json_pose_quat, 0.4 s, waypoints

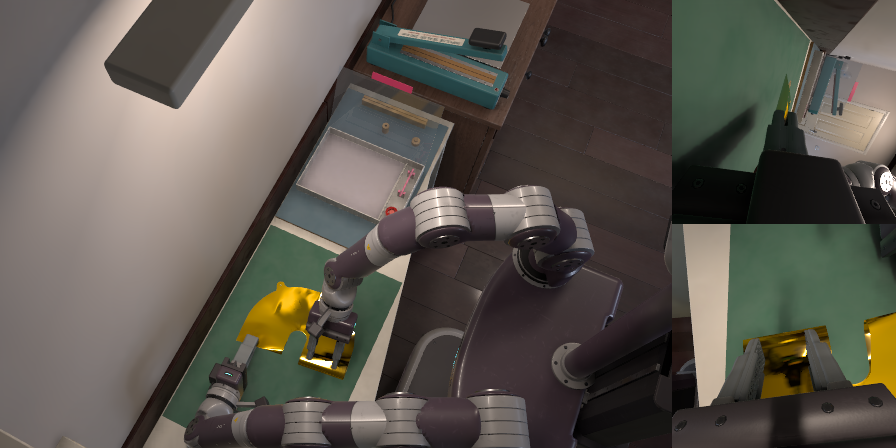R 405 163 49, -7 60 -80, 99 10 -1, 45. L 565 199 33, 9 -96 -28, 4 -28 96, 2. Base. Camera 249 422 1419, 18 -37 -91, -91 -42 0
{"right": {"position": [0.405, 0.163, 0.049], "rotation": [0.238, -0.636, -0.703, -0.211], "gripper": 0.045}, "left": {"position": [0.565, 0.199, 0.033], "rotation": [0.600, 0.799, 0.041, 0.023], "gripper": 0.002}, "base": [0.000, 0.000, 0.000]}

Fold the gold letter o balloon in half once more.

{"right": {"position": [0.406, 0.143, 0.050], "rotation": [0.249, -0.642, -0.688, -0.229], "gripper": 0.003}, "left": {"rotation": [0.599, 0.799, 0.041, 0.023], "gripper": 0.001}}
